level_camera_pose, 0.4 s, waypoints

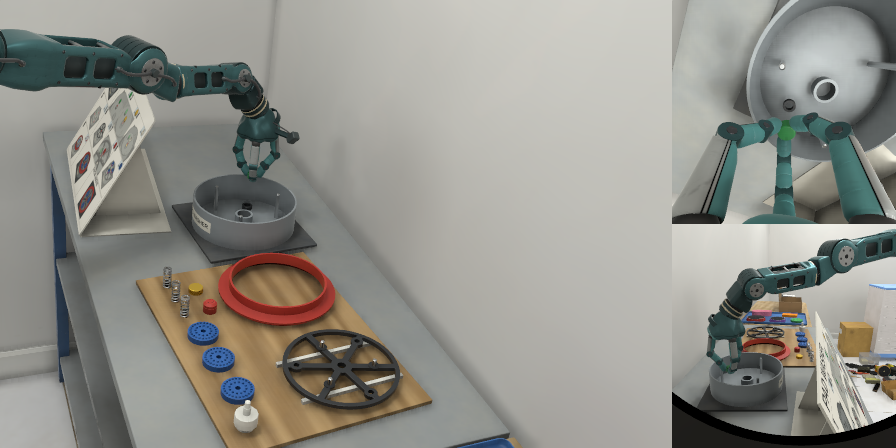R -75 839 1692, -1 100 2, -87 0 -49, 14, tips 0 -12 150, 14 8 151, -15 9 151. Base. Camera 945, 7 49 87, 99 -13 0
R481710673499600502413500451014t500500500i500500500m500500500 B500500500

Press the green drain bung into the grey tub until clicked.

R481709672500600504413502452031t500529479i462478466m538478466
